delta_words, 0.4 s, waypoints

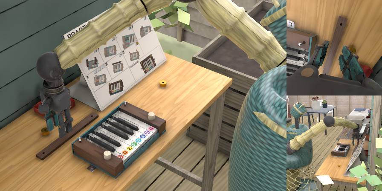R -271 981 1117, 0 100 -1, -80 0 60, 42. Camera 1049, 0 61 79, 100 0 0

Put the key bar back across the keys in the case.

R down 45 tipaway 0
